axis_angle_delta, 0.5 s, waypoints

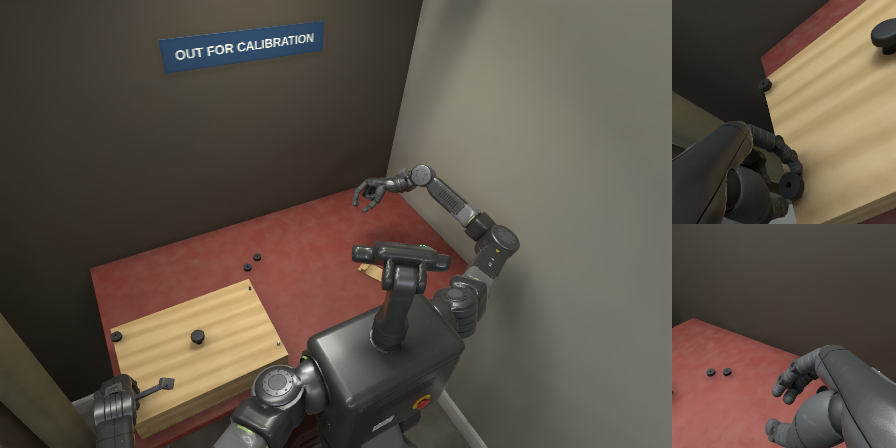R 521 -293 1092, -10 64 -76, 96 25 9, 22, tips 15 28 125, 24 66 125, 6 66 126, -10 41 66, -21 39 60. L 258 497 963, 1 -1 -100, -100 -9 -1, 5, tips -1 -33 124, 31 -60 125, 7 -45 69, -10 -42 62, -22 -41 55. Base. Camera -318 369 2026, 59 -41 -69, -49 -87 9

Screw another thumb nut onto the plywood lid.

right position: 0.0 0.0 0.0; gripper: 2.2; thumb: 0.0 0.0 -0.1; index: 0.0 0.0 0.0; middle: 0.0 0.0 -0.1; ring: 0.0 0.0 -0.1; little: 0.1 0.0 -0.1
left position: 0.0 0.0 -0.1; gripper: 1.8; thumb: 1.6 0.8 0.0; index: -1.5 -0.6 0.0; middle: 0.0 0.0 -0.1; ring: 0.0 0.0 0.0; little: 0.0 0.0 0.0
base: 0.0 0.0 0.0
